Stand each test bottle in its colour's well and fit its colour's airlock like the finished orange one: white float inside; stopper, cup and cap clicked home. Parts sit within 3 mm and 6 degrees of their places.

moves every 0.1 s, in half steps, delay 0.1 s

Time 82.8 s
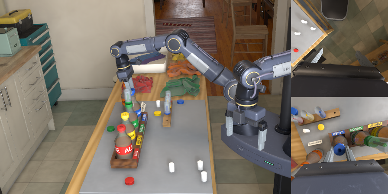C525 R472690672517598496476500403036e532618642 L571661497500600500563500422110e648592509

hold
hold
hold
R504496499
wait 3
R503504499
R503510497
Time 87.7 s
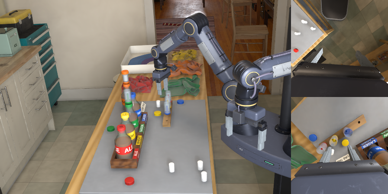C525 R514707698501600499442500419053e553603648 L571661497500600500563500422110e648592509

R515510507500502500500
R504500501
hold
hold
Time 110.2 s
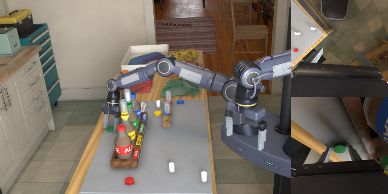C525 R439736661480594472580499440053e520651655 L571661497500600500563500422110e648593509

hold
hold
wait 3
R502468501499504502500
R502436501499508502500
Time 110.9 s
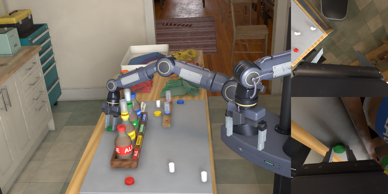C525 R439736661480594472580499440039e520651655 L571661497500600500563500422110e648593509

R502410501500514500500
R503402499501520498500
R503394499500522500500
R507394498500522500500
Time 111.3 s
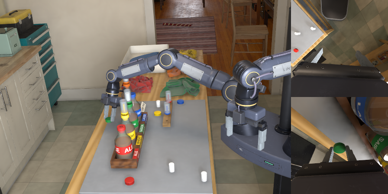C525 R438720662477594475574500433039e523640653 L571661497500600500563500422110e648593509

R512394496500524500500
R515396492500524500500
R520400490500524500500
R523402487500522500500
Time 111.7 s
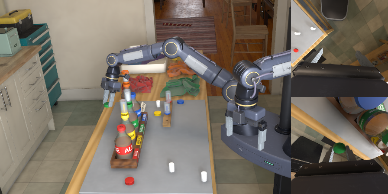C525 R440697661473594479561500421039e529626650 L571661497500600500563500422110e648593509

R531402483500522500500
R541410478500522500500
R555418467500524500500
R567436461500524500500
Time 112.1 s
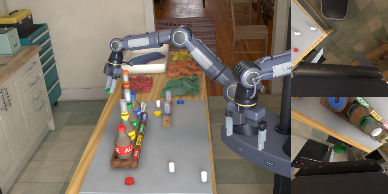C525 R446677657469594484546500411039e539612645 L571661497500600500563500422110e648593509

R576464453500522500500
R581488453499520497500
R567504461499514497500
R546510475500508500500
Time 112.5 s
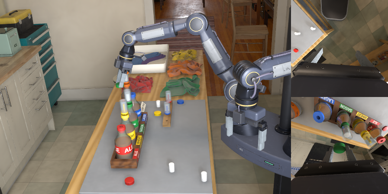C525 R461669648467594489531500405039e557599640 L571661497500600500563500422110e648593509

R526508485
R510502495
hold
hold
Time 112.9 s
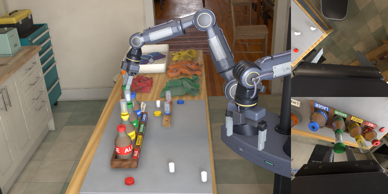C525 R467671644467594491527500404039e562596640 L571661497500600500563500422110e648593509

hold
R504504499
R504510499
R504514499
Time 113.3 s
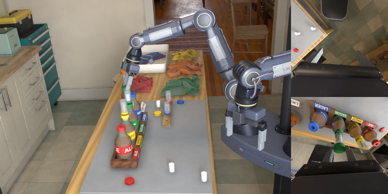C525 R468672644467594491527500404039e562596640 L571661497500600500563500422110e648593509

R502512501
R502508501
hold
hold
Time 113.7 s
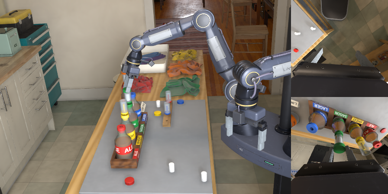C525 R468674644467594491527500404039e561596640 L571661497500600500563500422110e648593509

hold
R504506499
R504514499
R504518501
R504526501
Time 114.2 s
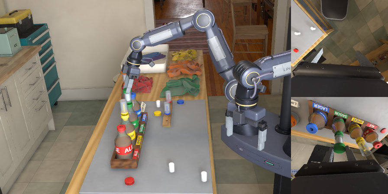C525 R468675644466594491527500404039e562596640 L571661497500600500563500422110e648592509

R504526501
hold
hold
R503510499
R503498499
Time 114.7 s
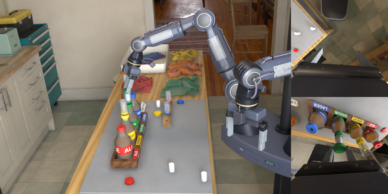C525 R468675644465593490527500404039e562596640 L571661496500600500563500422110e648592509

R503496499
hold
hold
hold
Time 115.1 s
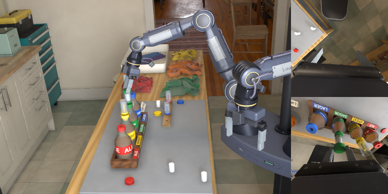C525 R467675644467594491527500404039e561596640 L571661497500600500563500422110e648593509

R504498501500500500517
R504500499
hold
R503500499
hold
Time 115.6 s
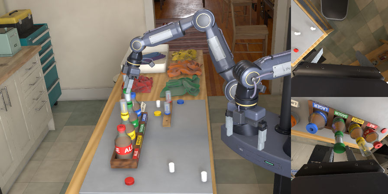C525 R468675644466594491527500404043e562596640 L571661497500600500563500422110e648593509

hold
hold
hold
R515474505501502498500
R530456512501506496500
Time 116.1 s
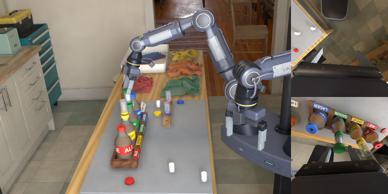C525 R468675644467594491527500404056e561596640 L571661497500600500563500422110e648593509

R556466527502512492500
R579494541502516488497
R588518552502520486500
R581536554502522486500
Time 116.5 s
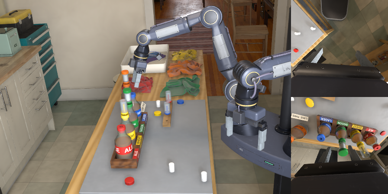C525 R481670651472596495518500402056e570593640 L571661497500600500563500422110e648593509

R573548553501520485500
R570558555501520485500
R564562555501520485500
R562564554501522485500
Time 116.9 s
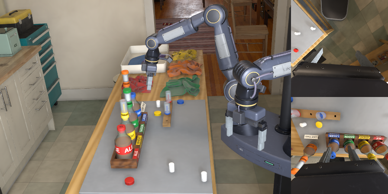C525 R496682663482598499502500400053e574592640 L571661497500600500563500422110e648593509

R557566552501522485500
R555570552498520487500
R552574553498520487500
R547570549500520487500
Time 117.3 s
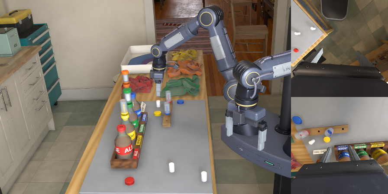C525 R507697674493600500487499401053e569594641 L571661497500600500563500422110e648593509

R545566542499516489500
R538550531498510493500e474518521
R525530521
R510510508500502500500
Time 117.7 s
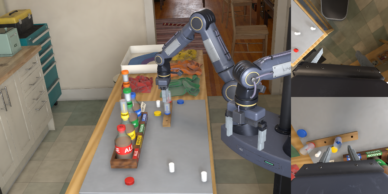C525 R516710682500600500476500403053e561598644 L571661497500600500563500422110e648593509

hold
R503498499
hold
hold
R502516501
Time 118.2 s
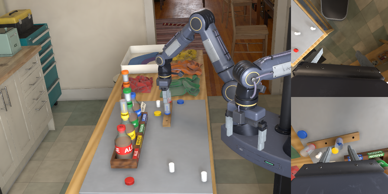C525 R516710683500600500476500403053e560599645 L571661497500600500563500422110e648593509

R502534501
R504546501
R502546501
R503540499
